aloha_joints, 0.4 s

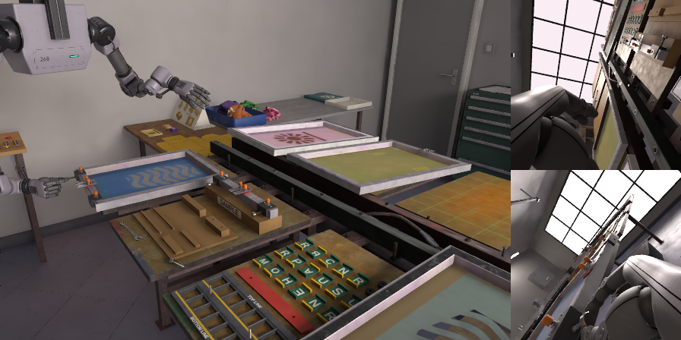R joints -36 6 59 151 -73 -75, 92 -83 10, 36 93 1, 93 -36 1, 4, tips 14 33 125, 22 60 126, 5 44 74, -11 40 66, -27 38 59. L joints -24 35 132 -11 -51 4, 427 413 282, 42 53 -74, -90 36 -26, 96, tips 15 12 123, 26 -105 124, 5 -106 125, -16 -106 122, -40 -102 103. Torso joints 707. Base. Camera 1662 -883 668, -54 76 -36, 81 58 0
[-0.417, 0.612, 2.306, -0.183, -0.898, 0.066, 1.00, 0.015, 0.012, 0.123, 0.026, -0.105, 0.124, 0.005, -0.106, 0.125, -0.016, -0.106, 0.122, -0.040, -0.102, 0.103, -0.632, 0.103, 1.034, 2.627, -1.269, -1.308, 0.04, 0.014, 0.033, 0.125, 0.022, 0.060, 0.126, 0.005, 0.044, 0.074, -0.011, 0.040, 0.066, -0.027, 0.038, 0.059, 0.707, 0.000, 0.000, 0.000]

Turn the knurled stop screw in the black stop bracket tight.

[-0.417, 0.612, 2.306, -0.184, -0.898, 0.067, 1.00, 0.015, 0.012, 0.123, 0.026, -0.105, 0.124, 0.005, -0.106, 0.125, -0.016, -0.106, 0.122, -0.040, -0.102, 0.103, -0.851, 0.101, 1.529, 2.238, -0.746, -0.445, 0.00, 0.017, 0.049, 0.119, 0.021, 0.046, 0.120, 0.005, 0.044, 0.069, -0.011, 0.040, 0.061, -0.027, 0.038, 0.055, 0.707, 0.000, 0.000, 0.000]
